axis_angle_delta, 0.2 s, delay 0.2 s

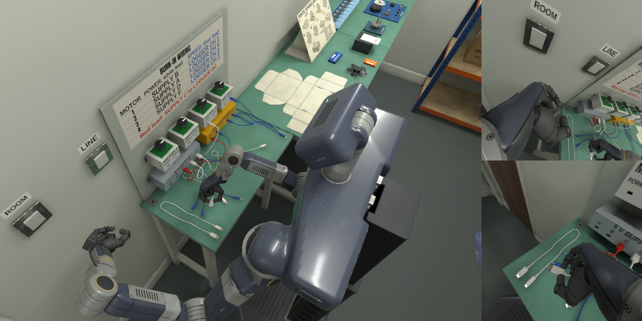R 414 -11 86, -32 30 -90, 89 42 -18, 4, tips 17 33 107, 18 60 109, 6 45 63, -10 43 56, -22 42 51. L 496 315 371, 8 -87 -48, -94 -23 26, 11, tips 17 -28 106, 17 -66 108, 7 -43 74, -10 -40 66, -21 -39 60. Base. Camera 30 464 1216, 28 -51 -81, -86 -51 2

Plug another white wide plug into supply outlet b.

right position: 1.0 0.8 1.1; rotation: -0.02 0.03 -1.00 28.3; gripper: 0.0; thumb: 0.3 1.8 -1.0; index: 0.4 -1.8 -1.2; middle: 0.0 0.0 0.1; ring: 0.0 0.0 0.0; little: 0.1 -0.1 0.1
left position: 0.0 0.0 0.0; gripper: 1.1; thumb: 0.0 0.0 0.0; index: 0.0 0.0 0.0; middle: 0.0 0.0 0.0; ring: 0.0 0.0 0.0; little: 0.0 0.0 0.0
base: 0.0 0.0 0.0
